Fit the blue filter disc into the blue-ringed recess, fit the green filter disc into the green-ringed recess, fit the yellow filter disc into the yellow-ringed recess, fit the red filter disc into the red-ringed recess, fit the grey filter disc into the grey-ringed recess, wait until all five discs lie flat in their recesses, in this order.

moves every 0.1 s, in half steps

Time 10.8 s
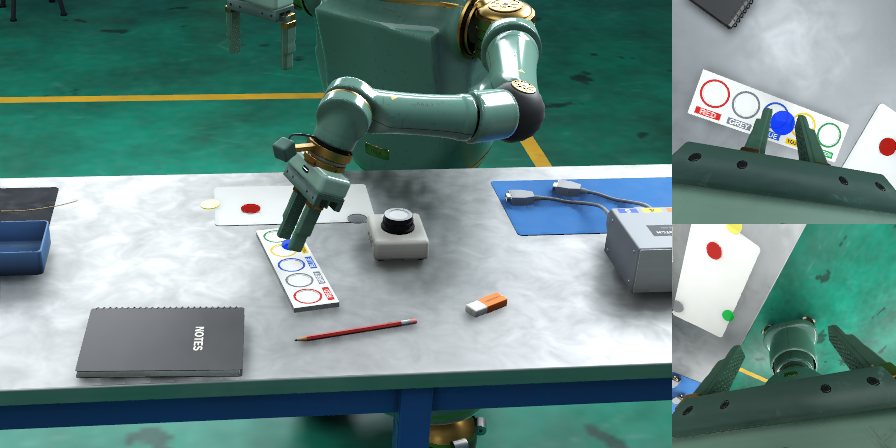C527 R471659711500600499422501562110e427612769 L488698615463591483457499590031e572658656

L500518488
L500512496
L500504500
hold
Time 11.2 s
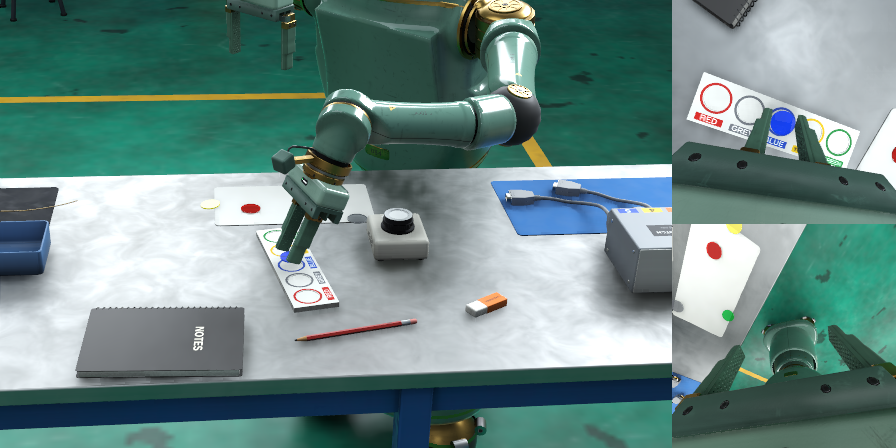C527 R471659711500600499422501562110e427612769 L488701613463591482457500590031e571660656

hold
L502508499
L503516498
L503514501
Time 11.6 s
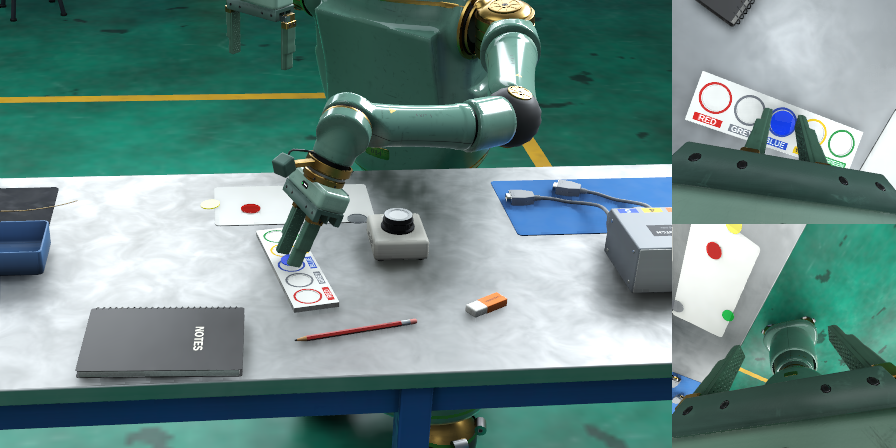C527 R471659711500600499422501562110e427612769 L488702613463591482456500590031e571660656

L501506502500500500503
hold
L501500502
L499500503
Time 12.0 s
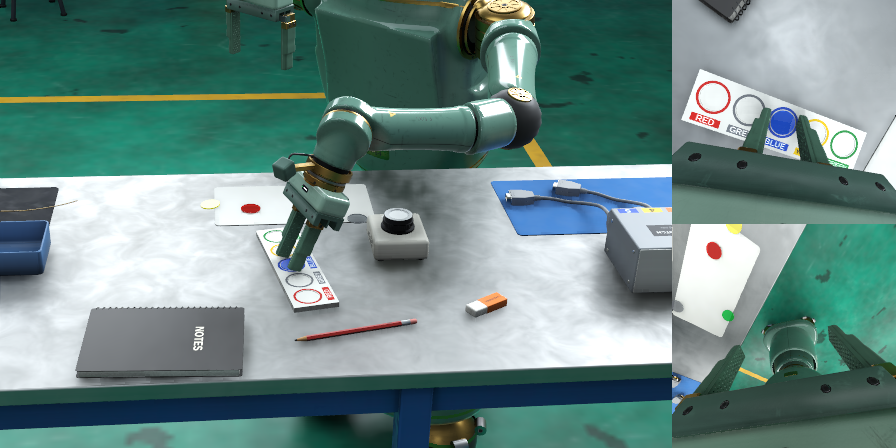C527 R470659711500600499422501562110e427612769 L488703613463591482456500590034e572661656

L499498505
L499498505
L499496503
L501492502
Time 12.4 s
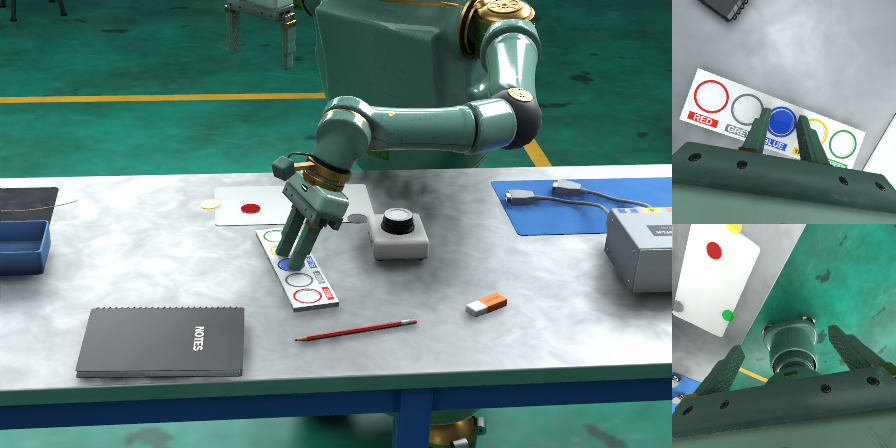C527 R471659711500600499422501562110e427612769 L488703614463591482456500590034e572661656

L502488499
L502490499
hold
hold
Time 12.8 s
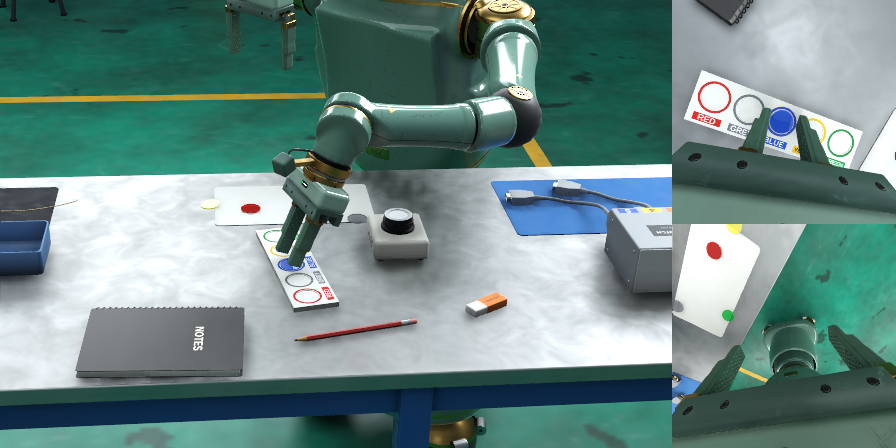C527 R471659711500600499422501562110e427612769 L488702613463591482456500590034e571660656

L500490504500500500504
L503480512
L505472529
L508470549
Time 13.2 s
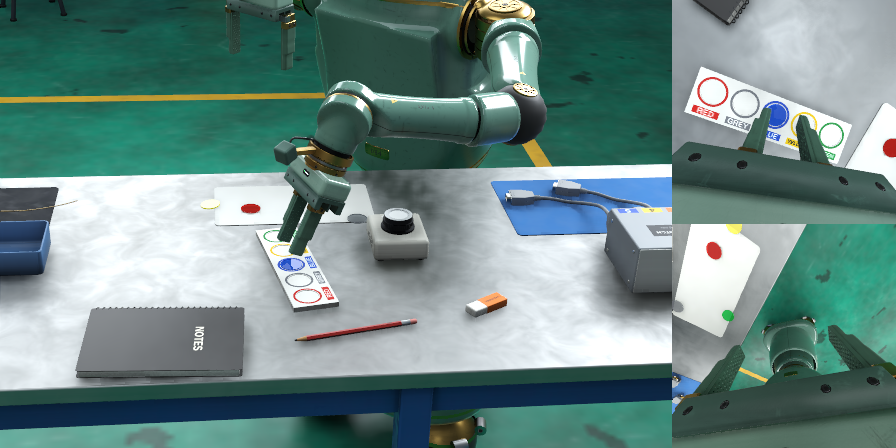C527 R471659711500600499422501562110e427612769 L488698618463591482456500590038e573659656

L510472573
L514476591
L515484602
L516488604
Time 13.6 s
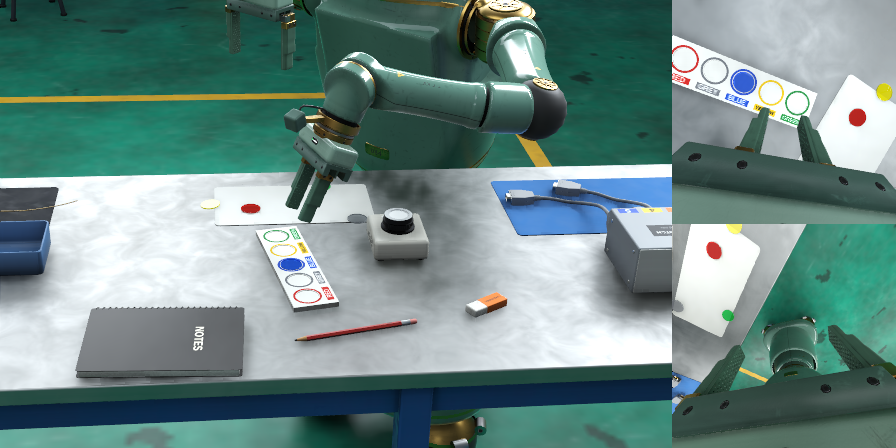C527 R471659711500600499422501562110e427612769 L491694637463591481456501590038e581656655

L514494603
L515498605
L515502605
L516506604
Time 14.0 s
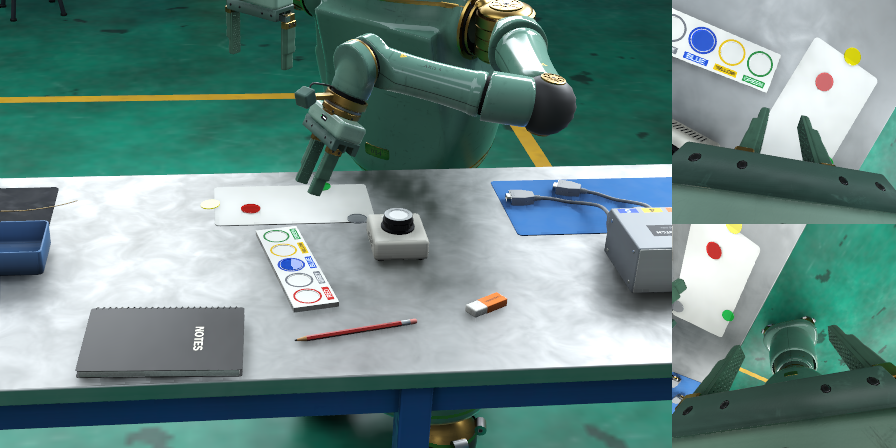C527 R471659711500600499422501562110e427612769 L494693655463591481456501590038e584655655

L515512602
L514516600
L513522590
L511524575
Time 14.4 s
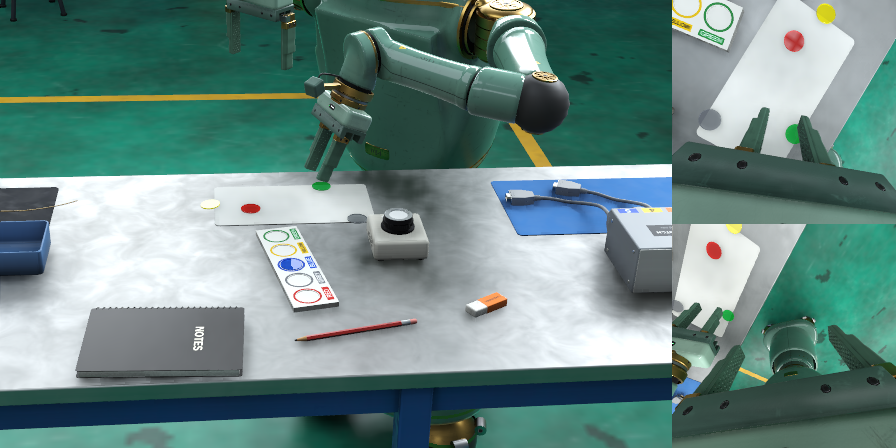C527 R471659711500600499422501562110e427612769 L496697675463591481456501590038e581654655

L508526553
L505524532502500499500
L503518517
L501512506
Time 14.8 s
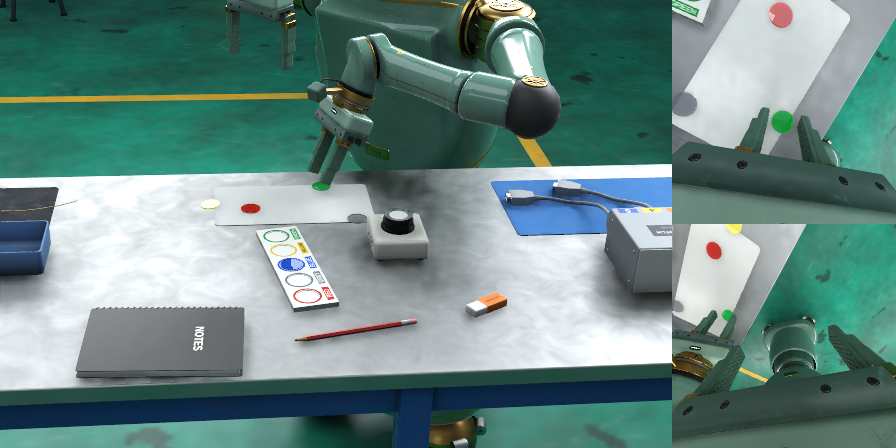C527 R471659711500600499422501562110e427612769 L497702683463591482456500590038e578656655

L499506503
hold
hold
hold
L500506500
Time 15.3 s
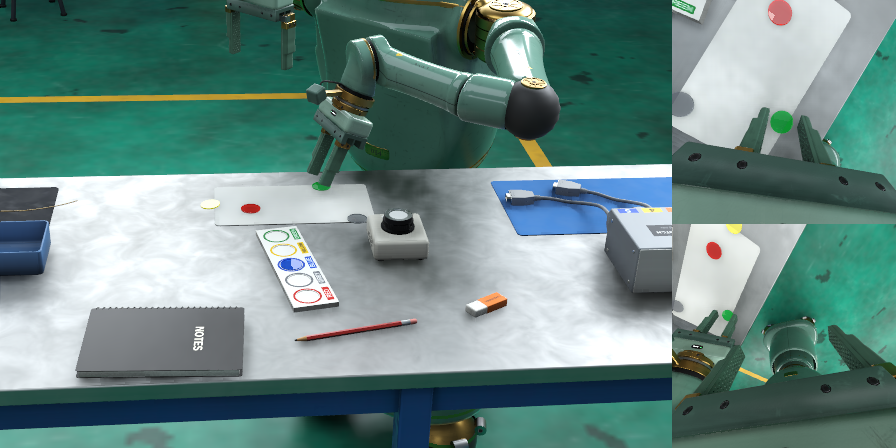C527 R471659711500600499422501562110e427612769 L497702684463591482456500590038e578656655

L500512500
L500514500
L501510502
L501506502
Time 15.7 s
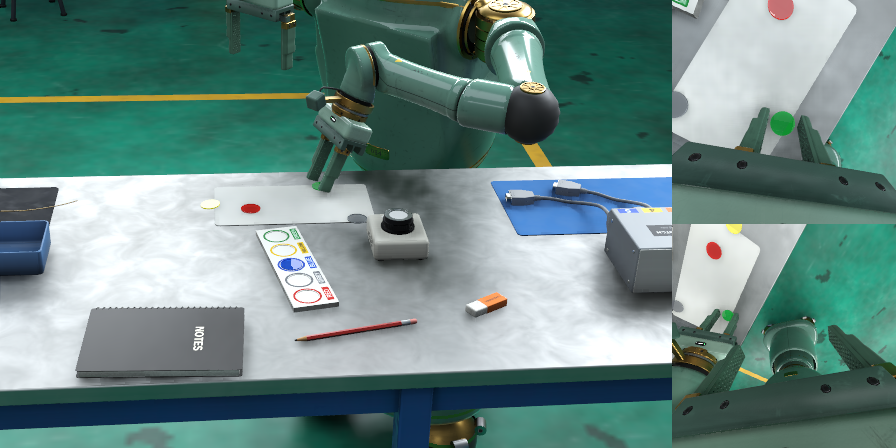C527 R471659711500600499422501562110e427612769 L497705683463591482456500590038e578658655

L500504500
hold
hold
L500504500500500500497
hold
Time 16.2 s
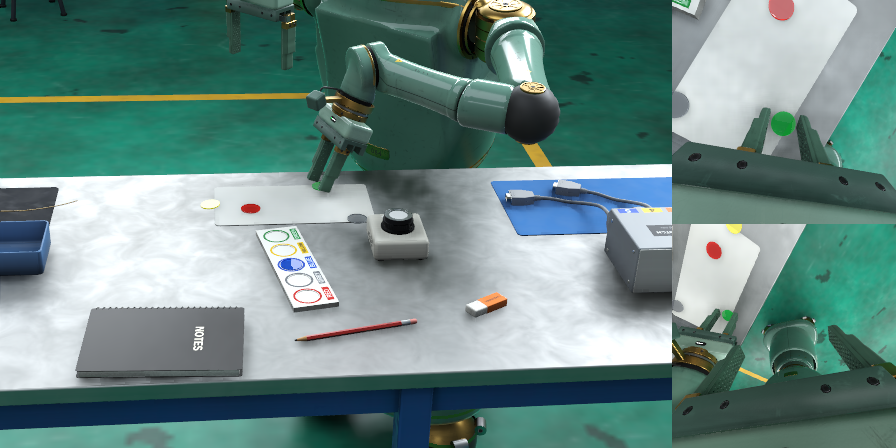C527 R471659711500600499422501562110e427612769 L497705683463591481456501590035e578658655

L499504503502500499497
hold
L499502503503500501497
hold
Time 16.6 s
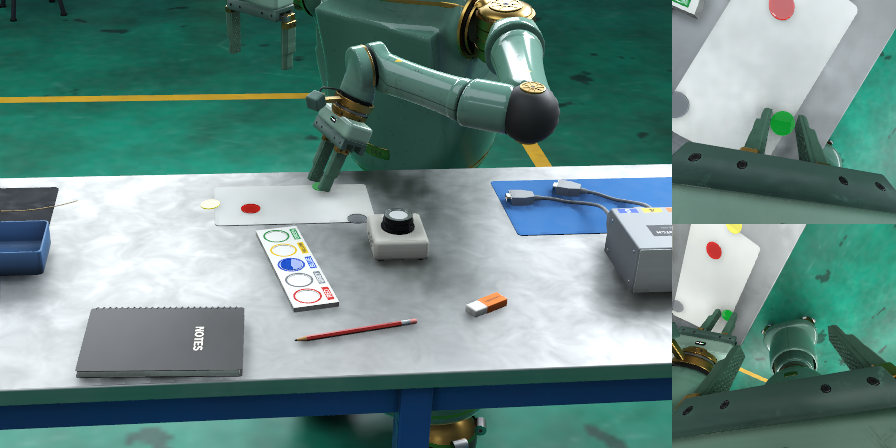C527 R471659711500600499422501562110e427612769 L497705683463591482456500590031e578658655

L499504503500500500497
hold
hold
hold
L500492500
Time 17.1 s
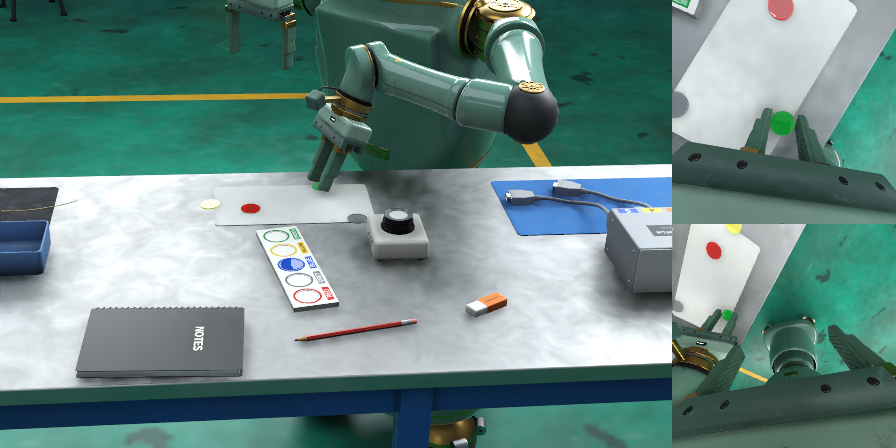C527 R471659711500600499422501562110e427612769 L497705683464591481456501590031e578658655

L499480494
L492464479
L487456461
L478456434
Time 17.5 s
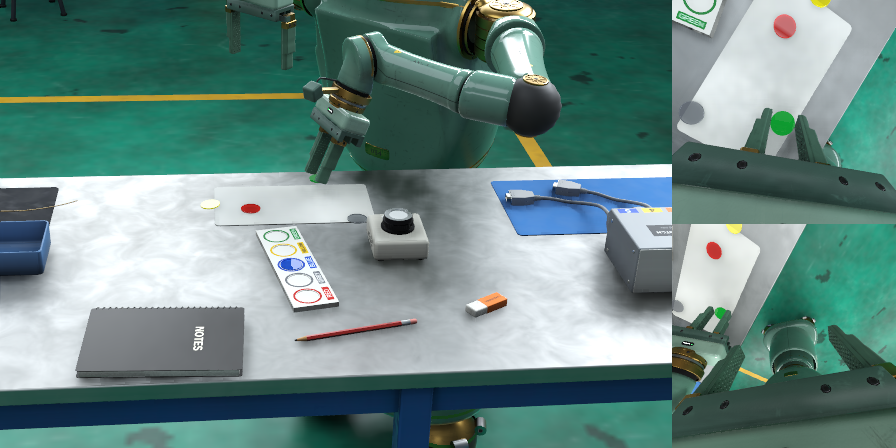C527 R471659711500600499422501562110e427612769 L496699679464591482456500590031e579654655

L469464411501500502500
L465476400
L465486396
L465496396
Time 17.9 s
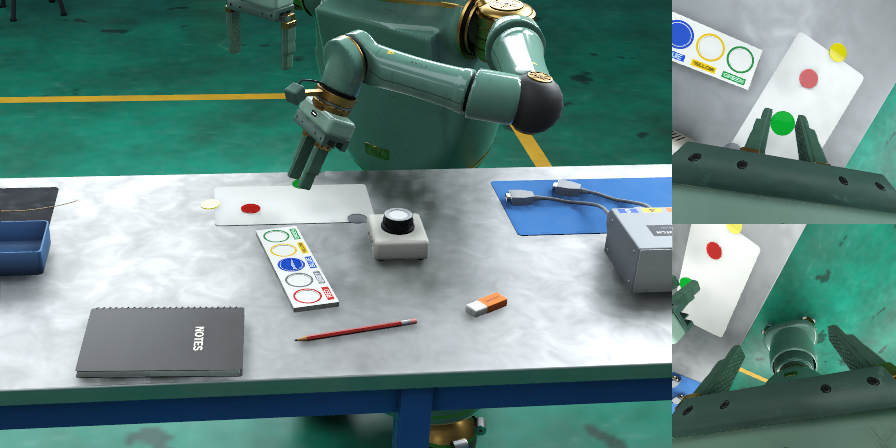C527 R471659711500600499422501562110e427612769 L489694659463591483456499590031e578654655

L466508397
L468518410
L476524426
L483526452
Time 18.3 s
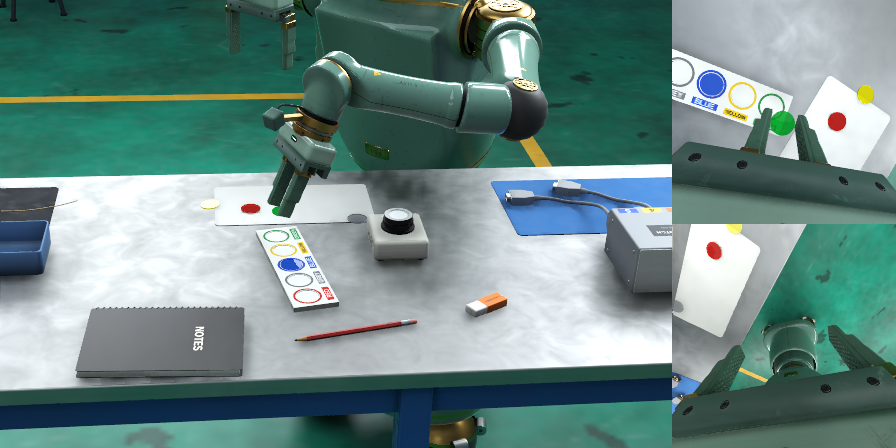C527 R470659711500600499422501562110e427612769 L482697639464592483456499590031e573657655

L490526471
L495522487
L499514494
L500506500
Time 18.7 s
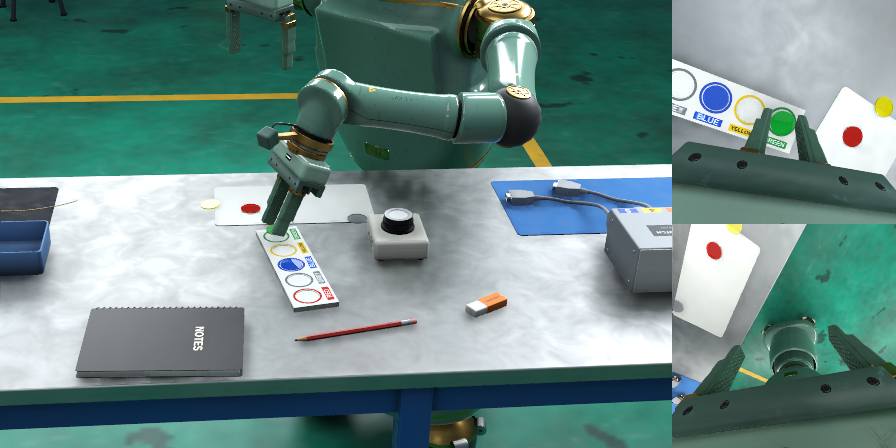C527 R471659711500600499422501562110e427612769 L481701635463591483456499590031e571660656

hold
hold
hold
L502504499
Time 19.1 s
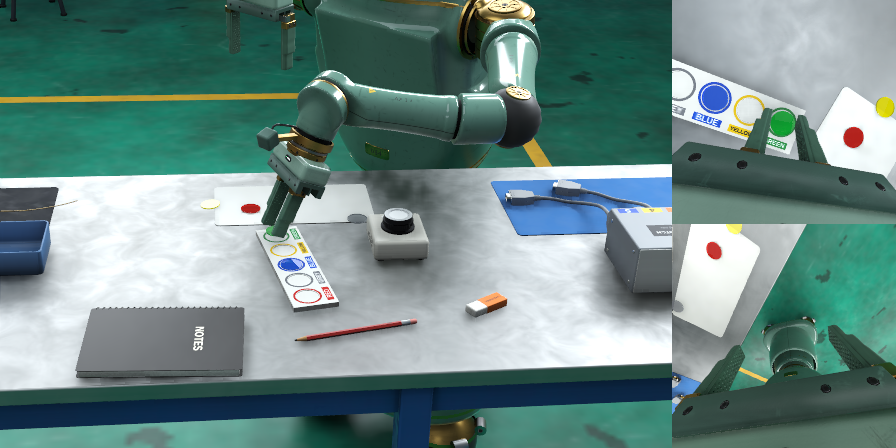C527 R470659711500600499422501562110e427612769 L481702635463591482456500590031e571660656

L501508497
L501508497
L501504502500500500503
L501502502
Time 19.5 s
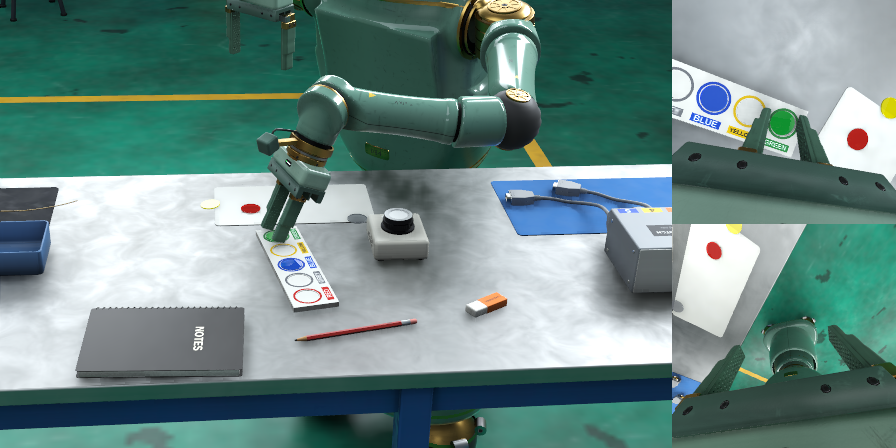C527 R470659711500600499422501562110e427612769 L481703635463591482456500590034e571661656

L501500502
L499498503
L499498505
L499498505
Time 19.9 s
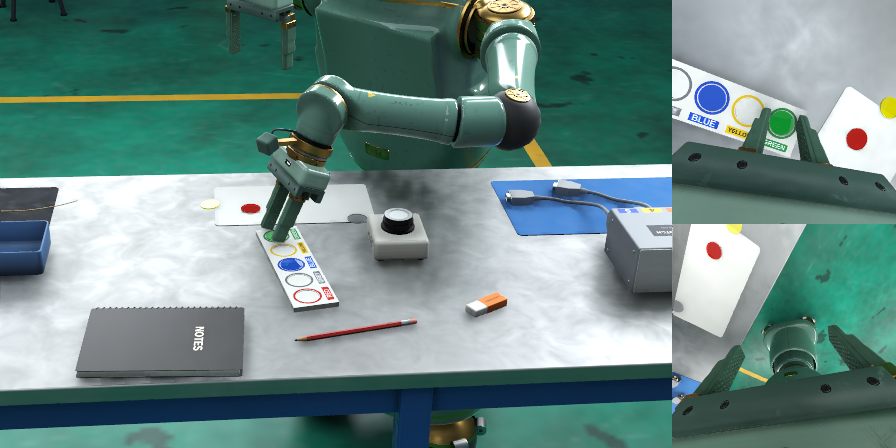C527 R471659711500600499422501562110e427612769 L481703635463591482456500590034e571661656

hold
L501492502
L502486499
L502488499
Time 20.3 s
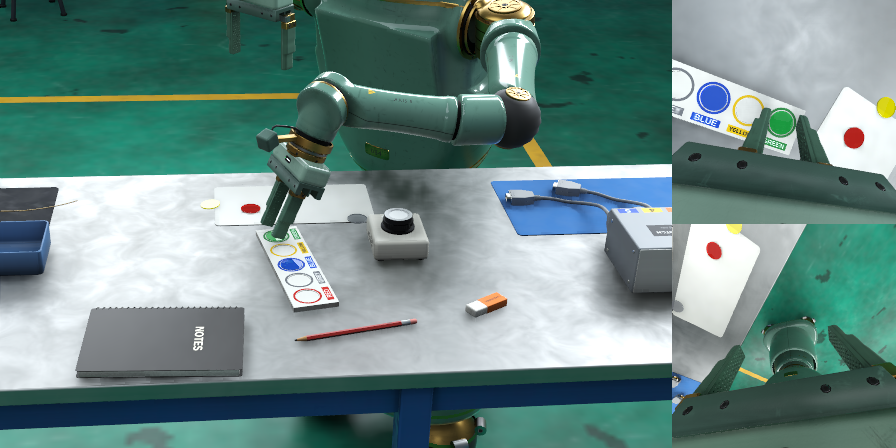C527 R471659711500600499422501562110e427612769 L481702635463591482456500590034e571661656

hold
hold
L499490503500502500504
L495482507500504500500
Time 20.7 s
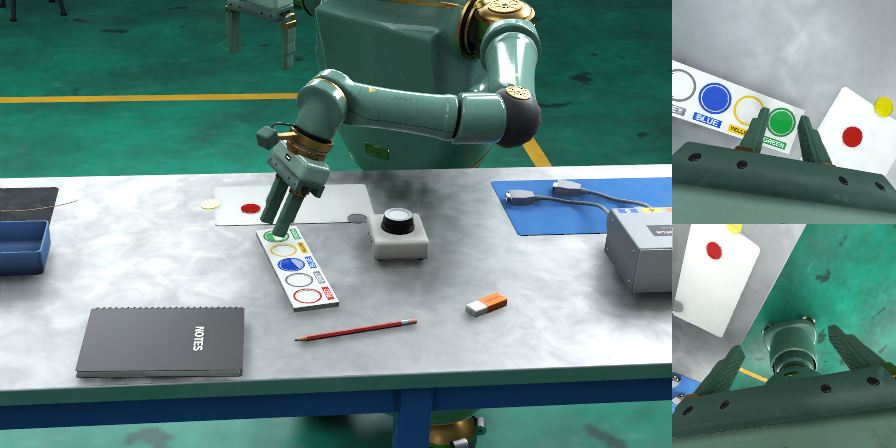C527 R471659711500600499422501562110e427612769 L481701635463591483457500590038e571660656

L486472515500506500500
L474466527500508500500
L457468546500510500500
L445476560500512500500
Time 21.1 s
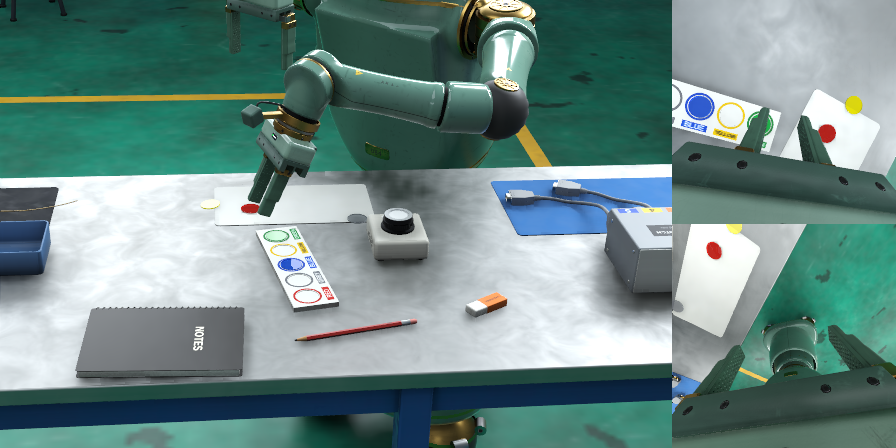C527 R471659711500600499422501562110e427612769 L475695641462591485462499592038e566657656

L439484566497514499500
L437494567498514501500
L436504565500514500500
L439514563500512500500
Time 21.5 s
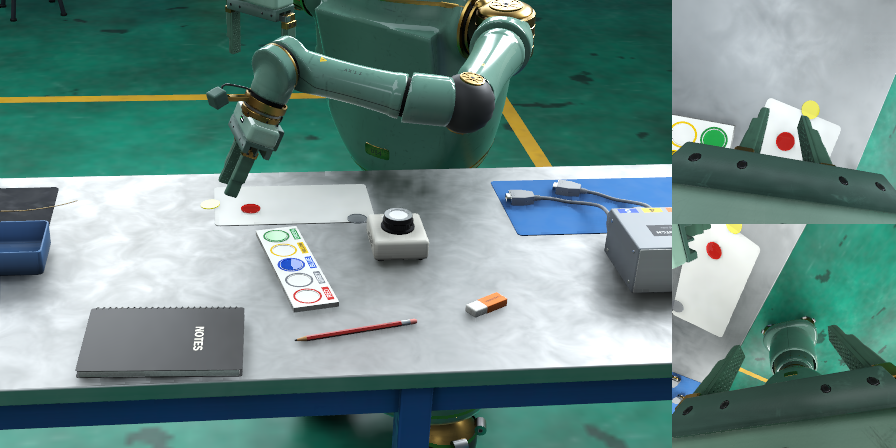C527 R471659711500600499422501562110e427612769 L460694656461591489472500596038e553656659

L449522555500512500500
L461528544501510502500
L475530528501508502500
L487526517500506500500
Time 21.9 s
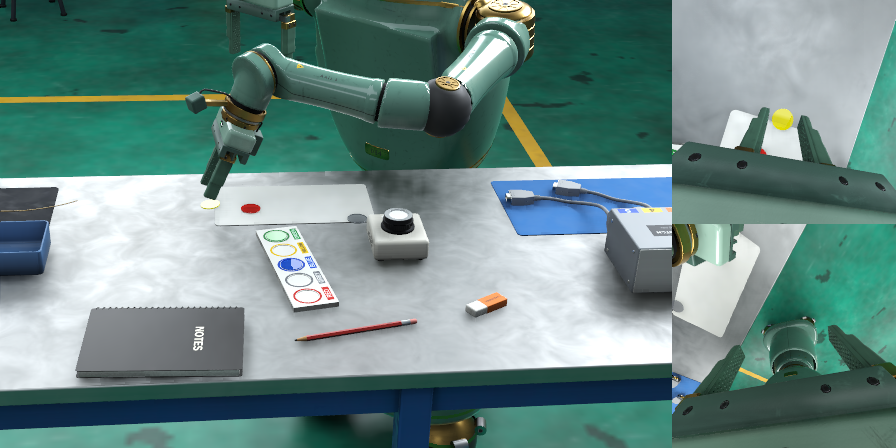C527 R470659711500600499422501562110e427612769 L452700664460591492479500598038e545660663

L495518507
L499512503
hold
hold
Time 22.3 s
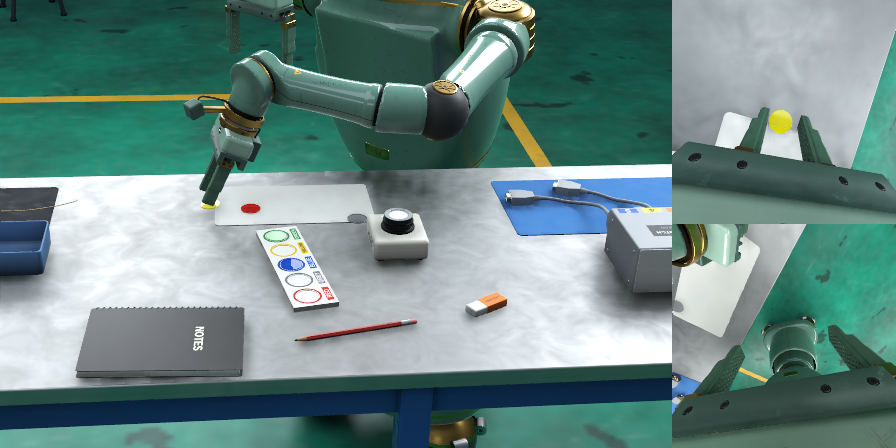C527 R470659711500600499422501562110e427612769 L452703664461592492480500598038e544661663

hold
L499506498
L498514497
L499516498
L500512500
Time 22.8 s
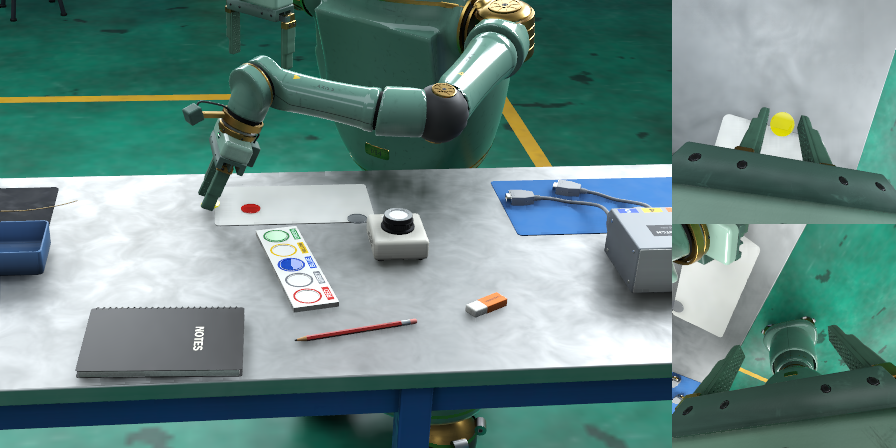C527 R470659711500600499422501562110e427612769 L451705664461592492479500598038e544663663

L501506502
L501504502
hold
L501504502500502500500
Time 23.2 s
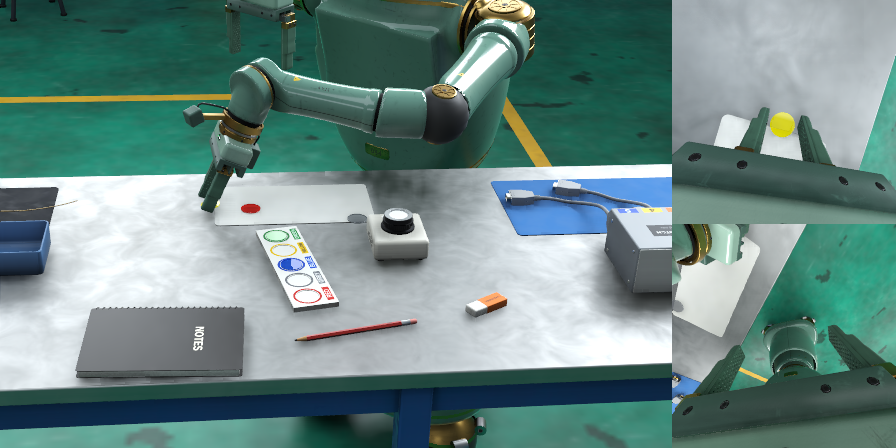C527 R471659711500600499422501562110e427612769 L451706664460591491480500598038e544663663

L501504502500502500497
hold
L501504502500500500497
hold
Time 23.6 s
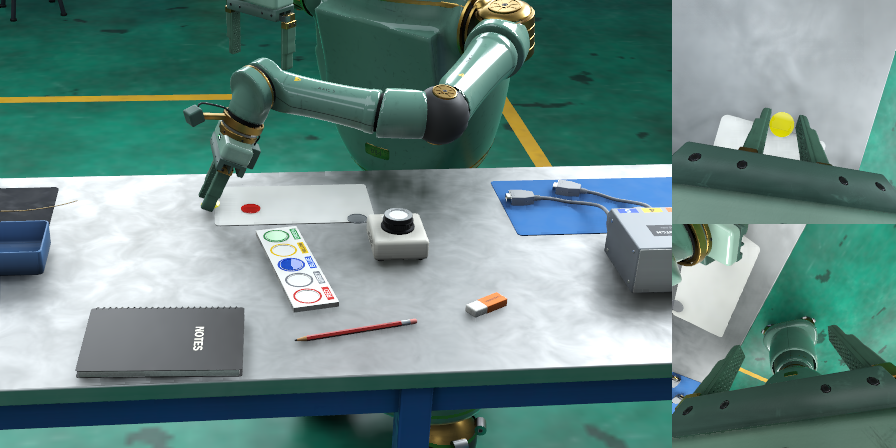C527 R471659711500600499422501562110e427612769 L451706664460591491480501598033e544663663

L500504500500500500497
hold
L502504499502500499497
hold
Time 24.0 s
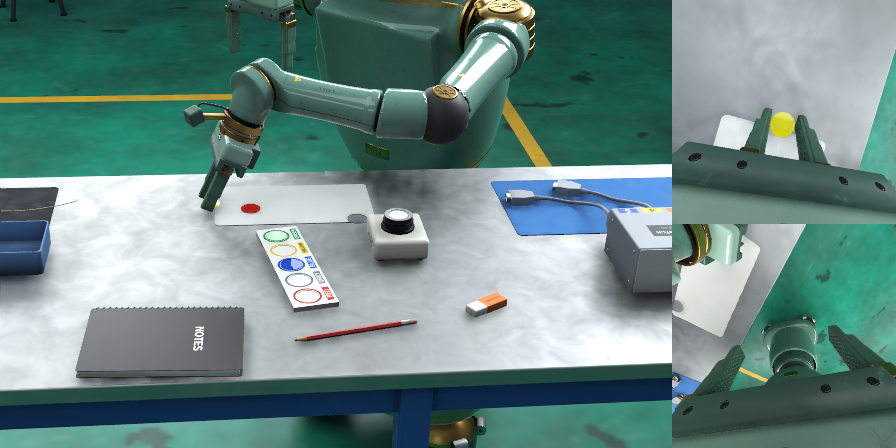C527 R471659711500600499422501562110e427612769 L451706664460591492480500598031e545663663

hold
hold
L502494499500498500500
L506482494500496500500
L515464482500494500500
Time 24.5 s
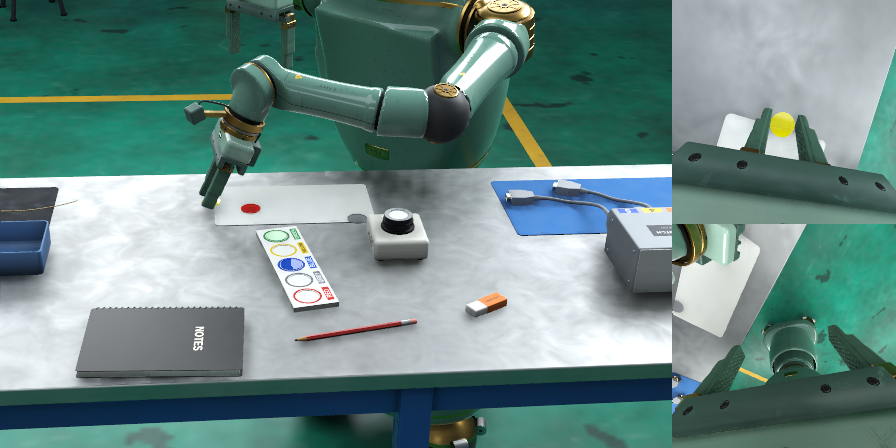C527 R470659711500600499422501562110e427612769 L452703663460591491479500598031e545662663

L528452468500492500500
L545452446500490500500
L560460428500488500500
L567472417500486500500
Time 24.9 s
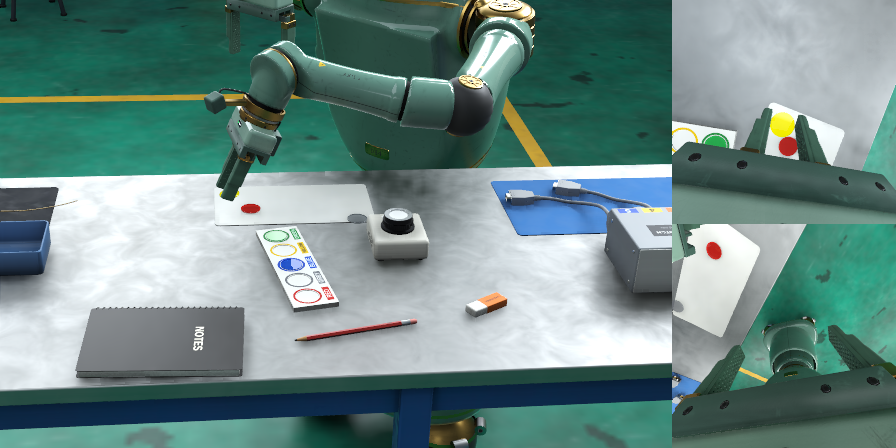C527 R470659711500600499422501562110e427612769 L461695653460591489472500596031e553658659

L570486413500486500500
L570498413500486500500
L570506413500486500500
L562516424499488498500
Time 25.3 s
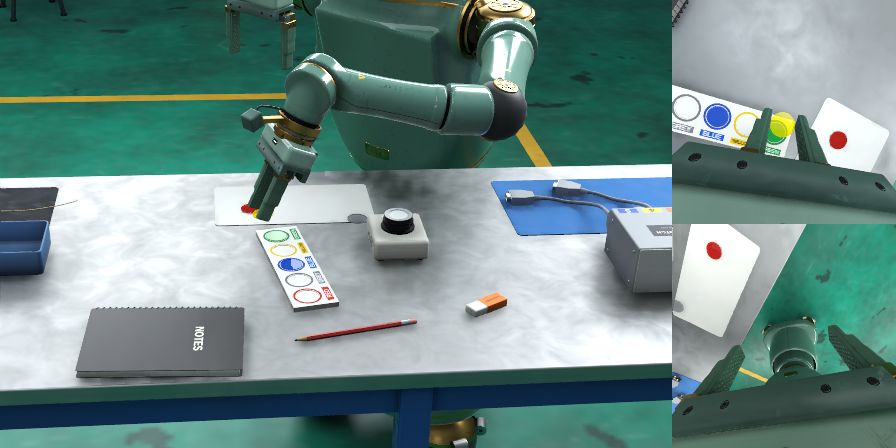C527 R471659711500600499422501562110e427612769 L477695632462591484461500592031e566658656

L551522440499490498500
L534526459500492500500
L520526475
L510520490500498500500
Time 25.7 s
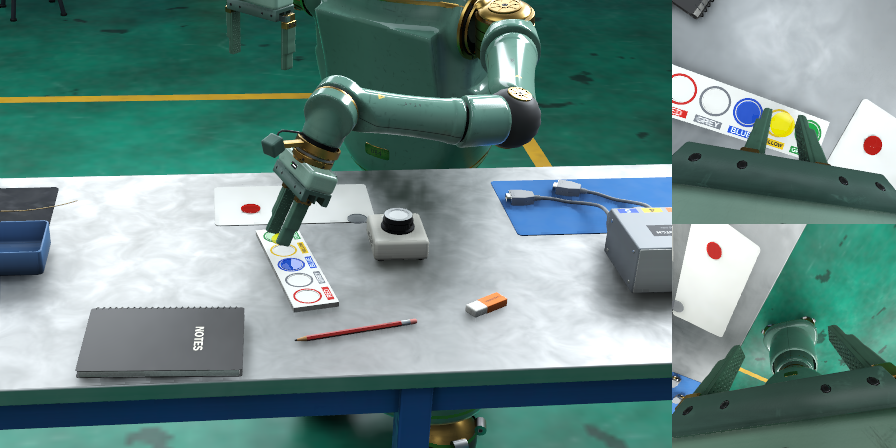C527 R471659711500600499422501562110e427612769 L484700624463591483457500590031e571661656

L505514497499498498500
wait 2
L500498500
hold
L501500502
